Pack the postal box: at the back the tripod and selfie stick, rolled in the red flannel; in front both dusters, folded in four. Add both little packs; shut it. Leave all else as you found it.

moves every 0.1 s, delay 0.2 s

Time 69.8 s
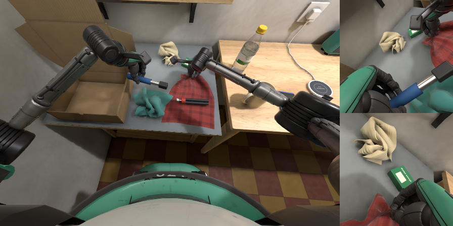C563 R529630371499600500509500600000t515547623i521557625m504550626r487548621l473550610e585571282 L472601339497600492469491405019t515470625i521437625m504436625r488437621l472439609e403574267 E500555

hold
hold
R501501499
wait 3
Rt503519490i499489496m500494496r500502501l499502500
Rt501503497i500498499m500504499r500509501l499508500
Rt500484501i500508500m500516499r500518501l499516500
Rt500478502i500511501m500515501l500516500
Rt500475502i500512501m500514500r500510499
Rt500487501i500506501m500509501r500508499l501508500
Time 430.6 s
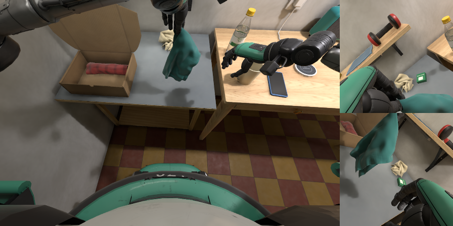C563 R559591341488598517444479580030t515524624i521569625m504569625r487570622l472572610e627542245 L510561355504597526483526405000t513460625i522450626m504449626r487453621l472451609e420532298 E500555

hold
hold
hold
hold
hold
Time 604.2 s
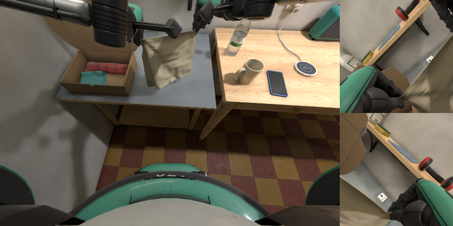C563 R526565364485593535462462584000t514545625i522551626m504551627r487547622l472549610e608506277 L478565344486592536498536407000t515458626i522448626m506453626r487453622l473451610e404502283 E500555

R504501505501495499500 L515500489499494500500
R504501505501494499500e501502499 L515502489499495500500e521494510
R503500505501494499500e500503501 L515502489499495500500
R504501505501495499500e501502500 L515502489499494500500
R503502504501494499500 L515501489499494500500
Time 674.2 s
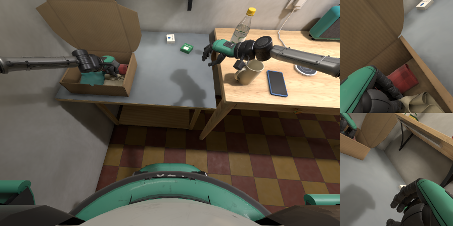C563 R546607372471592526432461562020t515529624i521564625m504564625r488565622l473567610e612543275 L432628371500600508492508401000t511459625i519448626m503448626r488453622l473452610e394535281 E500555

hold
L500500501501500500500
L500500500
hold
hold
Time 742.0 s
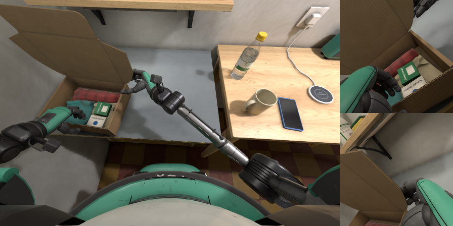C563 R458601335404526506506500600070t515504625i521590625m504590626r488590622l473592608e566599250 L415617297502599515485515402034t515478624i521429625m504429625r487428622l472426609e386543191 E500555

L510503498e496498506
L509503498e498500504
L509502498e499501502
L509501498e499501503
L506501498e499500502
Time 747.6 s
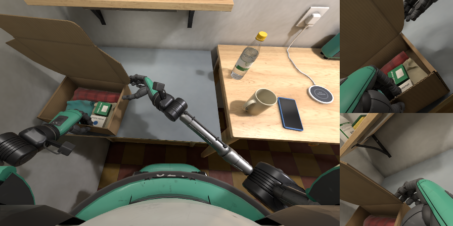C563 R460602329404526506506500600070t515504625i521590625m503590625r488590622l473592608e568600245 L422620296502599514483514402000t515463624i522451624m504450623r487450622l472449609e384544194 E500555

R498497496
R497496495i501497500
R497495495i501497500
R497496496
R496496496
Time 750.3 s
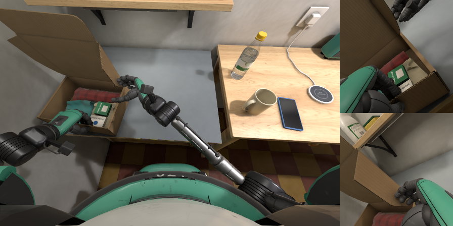C563 R453596322404526507507500600070t515504625i520590625m505588625r488590622l473592608e560602239 L422620296502599514483514402000t515463624i522451624m504450623r487450622l472449609e384544194 E500555

R493499500
R493499500i502496501
R493499500
R493499500
R493500501i501498500
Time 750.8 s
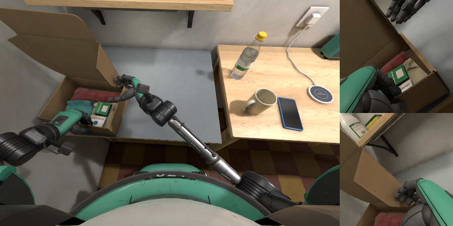C563 R451595322404526506507500600069t515504625i521589625m504589625r488590622l473592608e558602239 L422620296502599514483514402000t515463624i522451624m504450623r487450622l472449609e384544194 E500555

R493500502i500499500
R493500502
R493500502
R493500502i500501500
R493500503
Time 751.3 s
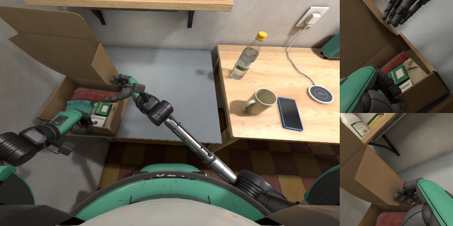C563 R448595323404526506506500600069t515504625i522587626m504589625r488590622l473592608e555601240 L422620296502599514483514402000t515463624i522451624m504450623r487450622l472449609e384544194 E500555

R493500503
R494501503i500501500
R495501503i499501500
hold
hold
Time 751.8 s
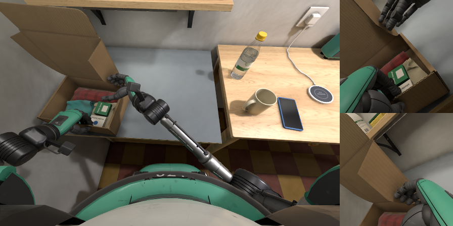C563 R445595323404526506506500600069t515504625i522588625m504589625r488590622l473592608e552601241 L422620296502599514483514402000t515463624i522451624m504450623r487450622l472449609e384544194 E500555

Ri500502500
Li498512494m501502500l501503499
hold
R502501501
R504501500499500500500i500502500
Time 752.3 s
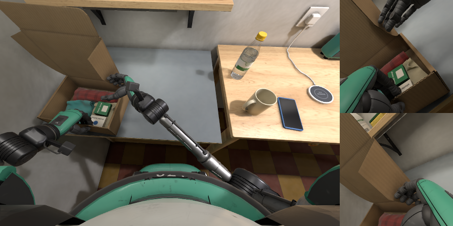C563 R445595324404526506506499600069t515504625i521589625m504589625r488590622l473592608e552601241 L422620296502599514483514402000t515463624i521451624m504450623r487450622l472449609e384544194 E500555

R505500500
R505500500
R505501501
R505501501
R505500501
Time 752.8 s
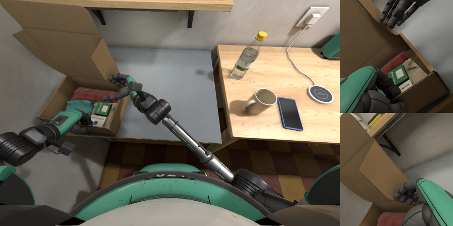C563 R447594323404526506506500600070t515504625i521589626m504589625r488590622l473592608e554601240 L422620296502599514483514402000t515463624i521451624m505450624r487450622l472449609e384544194 E500555

R506500501
R506501501
R506501501e508500502
R506500501e508500503
R505500502e507499502 Li499511494r500502499l502503499
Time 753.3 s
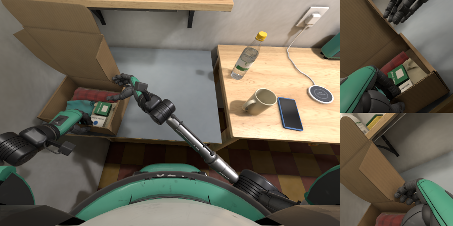C563 R450595323404526506506500600070t515504625i521590626m504589625r488590622l473592608e557601240 L422620296502599514483514402000t515463624i521451624m505450624r487450622l472449609e384544194 E500555

Re503499501
R501501501
hold
Ri500500499 L499505501
R499500501
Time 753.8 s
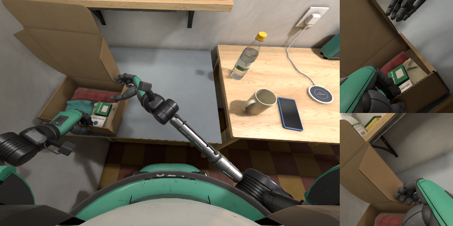C563 R452595323404526506506500600070t515504625i521590625m504589625r488590622l473592608e560601241 L422620296502599514483514402000t515463624i521451623m505450624r487450622l472449609e384544194 E500555

Ri500499500
R503500499
R507500497
R509500495
R508499495i500498501 Li499511495m500503498
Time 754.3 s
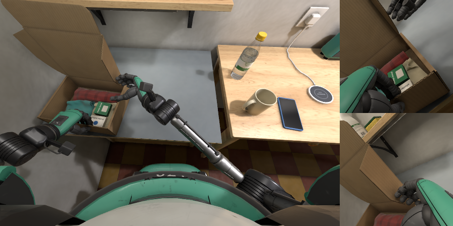C563 R454595323404526506506500600070t515504625i521590625m504589625r488590622l473592608e560601240 L422620296502599514483514402000t515463624i521451623m505450624r487450622l472449609e384544194 E500555

R508499496500500499500
R508499496i500499500
R506500498
hold
hold
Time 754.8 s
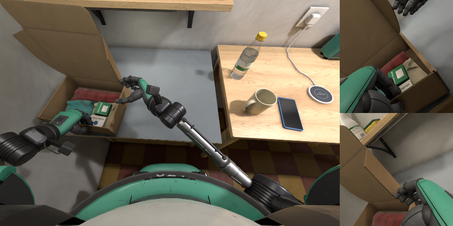C563 R458594320404527506507500600069t515504625i521589626m504589625r488590622l473592608e564601237 L422620296502599514483514402000t516463624i521451624m505450623r487450622l472449609e384544194 E500555

hold
hold
hold
R499501502
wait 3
R499501495503497497500t500503500i500495500m500495500r500495500l500496501
R499500490506493494500t500509500i500489500m500489500r500490500l500490501
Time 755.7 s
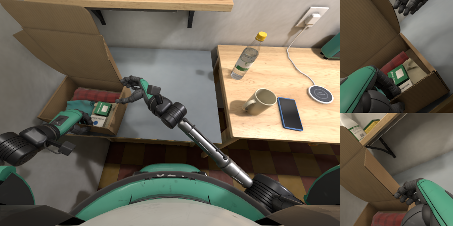C563 R458594320404526506506500600069t515504625i521589625m504589625r488590622l473592608e565601237 L422620296502599514483514402000t516463624i521451624m505450623r487450622l472449609e384544194 E500555

R499500488508491492500t500510500i500488500m500488500r500488500l500488501
R499501489508491492500t500510500i500488500m500488500r500488500l500489500
R498501489508490492500t500509500i500495500m500495500r500490500l500490500
R498501490508490492500t500509500i500495500m500495500r500495500l500497500
R498501492507491492500t500500499i500498500m500498500r500496500l500497500
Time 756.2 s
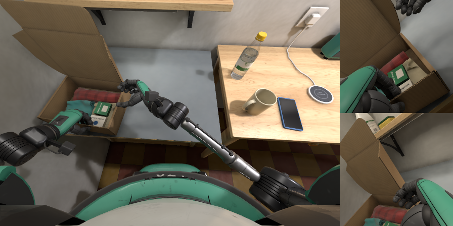C563 R458595315407536499495489599048t515514625i521577625m504577625r488578622l473579610e572599243 L422620296502599514483514402000t516463624i521451624m505450623r487450622l472449609e384544194 E500555

R497501493507491493500t500504499i500494499m500495499
R497502495508491493500t500503500i500498500m500498500
R497502497508490492500t500506500m500499500l500499500
R497502499508490491500t500501500e511482533
R496502501509490491500t500501500
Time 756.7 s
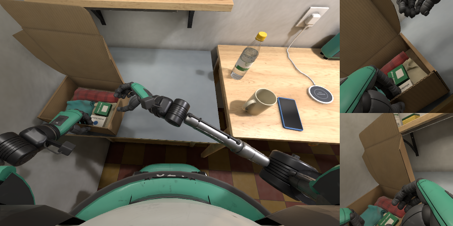C563 R457596310414550490476477594033t515521624i521570625m504570625r488571622l473574609e579595254 L422620296502599514483514402000t516463624i521451624m505450623r487450622l472449609e384544194 E500555

R495502501509489490500t500499500
R494502500509489490500
R493503501509489491500 Lr501502500l503504498
R493503501509489491500
R492502501509489490500
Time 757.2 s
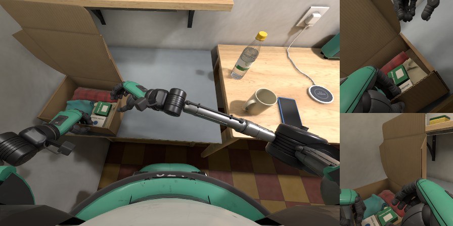C563 R455598309427566484454468583032t515523624i521571625m504570625r488570622l473573609e582584270 L422620296502599514483514402000t516463624i521451624m505450623r487450622l472449609e384544194 E500555

R491503500509489490500
R491504500509489491500 Lr500503499l501503499
R492504500509489491500
R492504500509489490500
R492505500510489490500
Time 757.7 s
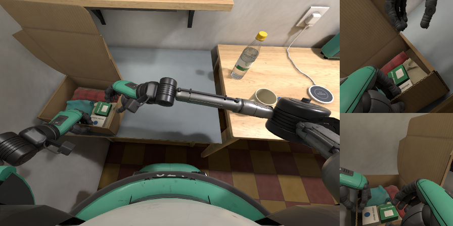C563 R452600308443580484433465565032t515523624i521571625m504570625r488570622l473573609e579573284 L422620296502599514483514402000t516463624i521451624m505450623r487450622l473449609e384544194 E500555

R491506500510489491500
R492506501509490491500
R493507500509490491500
R493508500509490491500
R492510501508490491500
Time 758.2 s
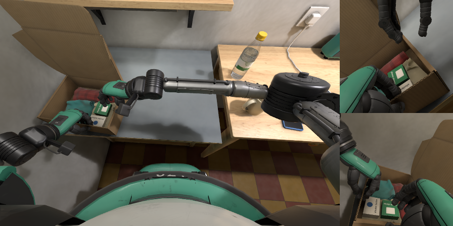C563 R448603308461591489416469544032t515523624i521571625m504570625r488570622l473573609e572562293 L422620296502599514483514402000t516463624i521451624m505450623r487450622l472449609e384544194 E500555

R492511501508490491500
R493512501509490491500
R494511500508491492500
R496507500505494495500
hold
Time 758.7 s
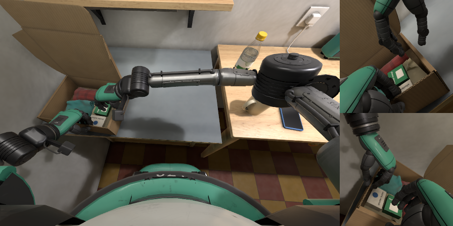C563 R445609309478598499405479522032t515523624i521571625m504570625r488570622l473573609e562555298 L422620296502599514483514402000t516463624i521451624m505450623r487450622l472449609e384544194 E500555

R500501501
hold
hold
R500503501
R500505501
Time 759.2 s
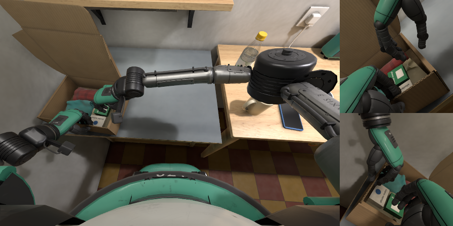C563 R444611309483598503403482516032t515523624i521571625m504570625r488570622l473573609e559553298 L422620296502599514483514402000t516463624i521451624m505450623r487450622l472449609e384544194 E500555

R500506500
R500506500
R500506501
R500506501
R500506501e499499500
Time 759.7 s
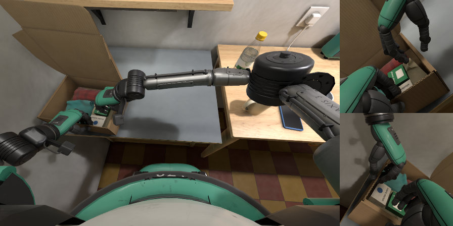C563 R444614309483598503403482516032t515523624i521571625m504570625r488570622l473573609e559555298 L422620296502599514483514402000t516463624i521451624m505450623r487450622l472449609e384544194 E500555

R501506501
R501506501
R500507500
R500506500
R500506501
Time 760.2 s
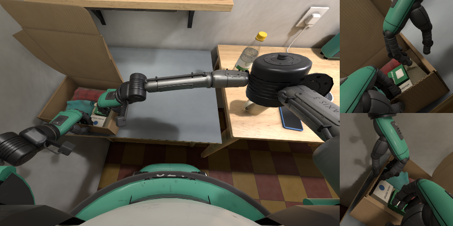C563 R445617309483598503403482517032t515523624i521571625m504570625r488570622l473573609e559555298 L422620296502599514483514402000t516463624i521451624m505450623r487450622l472449609e384544194 E500555

R501506501
R500506501
R500505501
hold
hold
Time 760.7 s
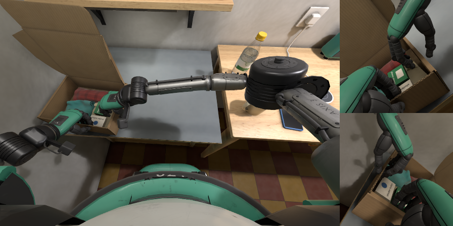C563 R445620309483598503403482517032t515523624i521571625m504570625r488570622l473573609e559557297 L422620296502599514483514402000t516463624i521451624m505450623r487450622l472449609e384544194 E500555

hold
Rt500505500i500495500m500495500r500495500l500496500
hold
Ri500495500m500495500r500495500l500496500
Rt500504500i500495500m500495500r500495500l500495500 Lt505475489m500504498r501504498
Rt500504500i500495500m500495500r500495500l500495500
Rt500504500i500495500m500495500r500495500l500494500
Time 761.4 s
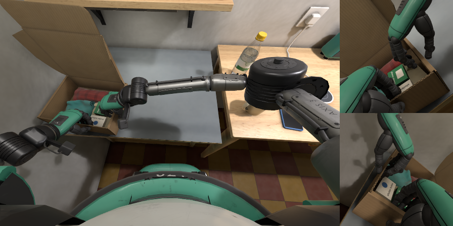C563 R445620309483598503403482516023t515527624i521566625m504566625r488566622l472569610e559557297 L422620296502599514483514402000t516463624i521451624m505450623r487450622l472449609e384544194 E500555

Rt500504500i500495500m500495500r500495500l500494500
Rt500499500i500495500m500495500r500495500l500494500
Rt500499500i500494500m500495500r500495500l500494500
Ri500494500m500495500r500495500l500494500
Ri500494500m500494500r500495500l500494500
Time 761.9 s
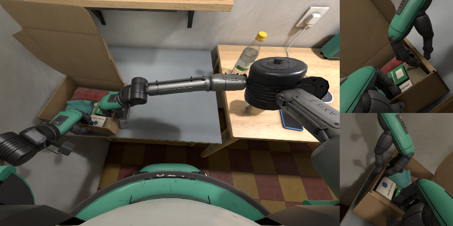C563 R445620309483598503403482517012t515531625i521559626m504558626r488558622l472561610e559557297 L422620296502599514483514402000t516463624i521451624m505450623r487450622l472449609e384544194 E500555

Rt500506499i500497499m500498499r500496500
Rt501518494i500492496m500496497r500497499l501498499
Rt503529489i499487493m501494496r500495498l501497499
Rt503531487i499485493m501493496r501494497
R500500501500500500500m501493496
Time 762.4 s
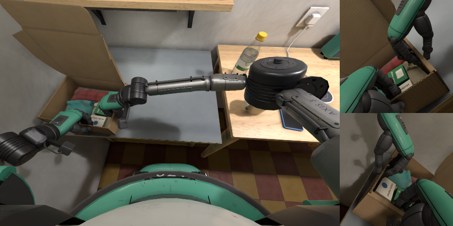C563 R445620309483598503403482516007t515531624i521553625m504553625r487553622l472555610e559557297 L422620296502599514483514402000t516463624i521451624m505450623r487450622l473449609e384544194 E500555

hold
Ri497485493l501496499
Rm500493497
Lt503487496i499506498m500502499r501502499l501502499
Lt500499500i500501500m500501500r500501500l500500501
Lt500501500i500499500m500499500r500499500l500499500
Lt500501500i500498500m500498500r500498500l500498500
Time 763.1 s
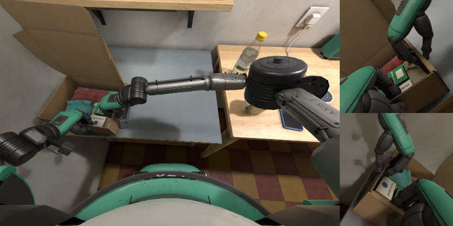C563 R445620309483598503403483516004t516533624i524551625m504552625r488553622l472554610e558557297 L422620296502599514483514402000t516463624i521451624m505450623r487450622l473449609e384544194 E500555

Rt503530487l502496499 L499503500t500501500i500497500m500497500r500497500l499496500
Lt500502499i500497500m500497500r500497500l500497500
Lt500508500i500489501m500489501r500487500l500491500
Lt500513500i500485501m500485501r500481500l500487500
Lt500509500i500486501r500485500l500486500
